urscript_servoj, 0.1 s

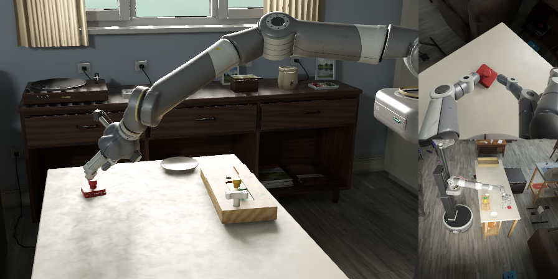R joints 18 81 52 58 91 -67 14, 915 -57 77, 52 -42 -74, -55 -83 9, 37, tips 0 -31 176, 30 124 157, 0 29 179, -30 124 157. Torso joints 779. Base. Camera 676 1216 563, -5 -95 -30, -100 5 0
servoj([0.3141, 1.4135, 0.9095, 1.0071, 1.5807, -1.1755, 0.2428])
rq_move(193)
set_thumb([0.000, -0.031, 0.176])
set_index([0.030, 0.124, 0.157])
set_middle([0.000, 0.029, 0.179])
set_ring([-0.030, 0.124, 0.157])
set_torso([0.779])
set_base([0.000, 0.000, 0.0000])

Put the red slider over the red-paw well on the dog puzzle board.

servoj([0.2908, 1.4722, 0.9076, 0.8973, 1.5674, -1.1254, 0.1642])
set_middle([0.000, 0.029, 0.178])
